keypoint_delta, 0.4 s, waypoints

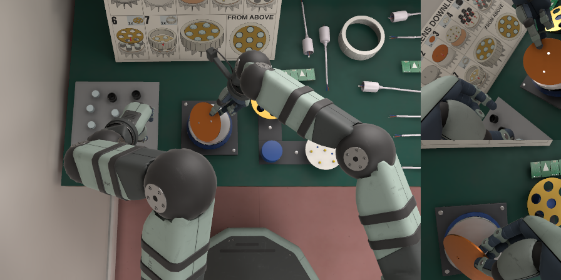R 17 1001 301, -64 62 -45, 51 78 36, 0, tips 13 33 104, 20 44 105, 6 43 104, -9 36 47. L -133 944 247, 6 100 -3, -25 -2 -97, 19, tips 13 -17 104, 13 -62 105, 6 -37 62, -8 -34 56. Base. Camera 1106, 1 97 23, 100 -1 0

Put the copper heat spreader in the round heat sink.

R516526510498497499503504502t501509497i499497499m499497498r500500500 L500500500500500500500500500t500500500i500500500m500500501r500501499 B500500500
